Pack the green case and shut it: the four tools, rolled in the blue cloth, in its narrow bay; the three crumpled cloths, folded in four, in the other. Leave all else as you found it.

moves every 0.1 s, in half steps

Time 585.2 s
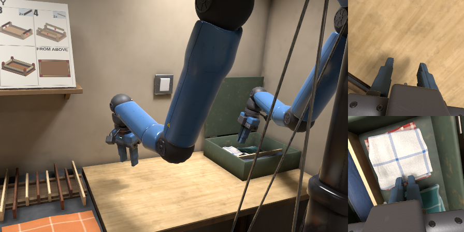C516 R585620569478597502462490592009e614567491 L466620499510598517582501443045e506572425

R468512483509494482497
R470520484509494482500
R472528484507492481495
R475528488506494485500
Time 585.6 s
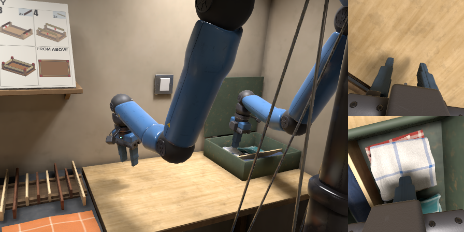C516 R578625566491599507456490589000e609568486 L466620499510598517582501443045e506572425

R482524491504496489500
R493526495
R499530497501500498500
R502528501
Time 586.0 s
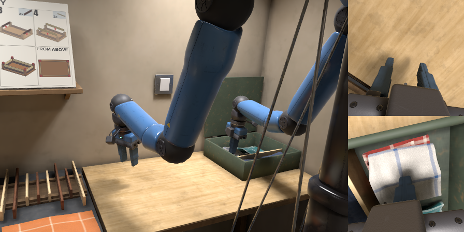C516 R576631565495600508455490589000e607569485 L466620499510598517582501443045e506572425

R500526500
R500520500
R500516500
R500512500
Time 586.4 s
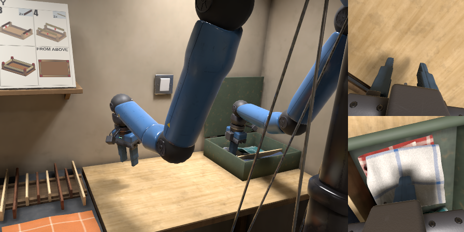C516 R576636565495600509455490589000e607568485 L466620499510598517582501443045e507572425

hold
R499486504504500501500
R496466511507500503500
R489464522509500506500
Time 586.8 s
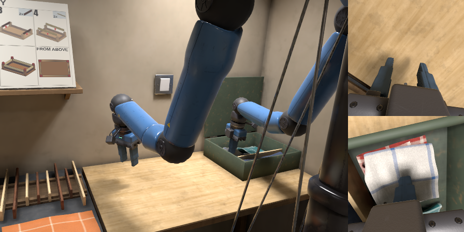C516 R575631567493599513455486588000e607569485 L466620499510598517582501443045e506572425

R487476527510500506500
R489494522509500504500
R492510514506500502500
R495520507
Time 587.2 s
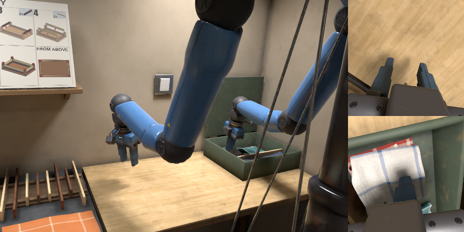C516 R573631571491598518455480587000e607568486 L466620499510598517582501443045e506572425

R499522502
R500514500
hold
hold
R501506498
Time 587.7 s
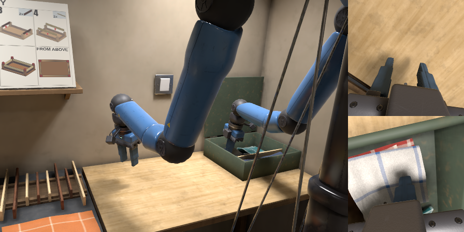C516 R573634571491598518455480587000e607568486 L466620499510598517582501443045e506572425

R501514498
R500514500
R499506502502500501500
R499486504504500501500
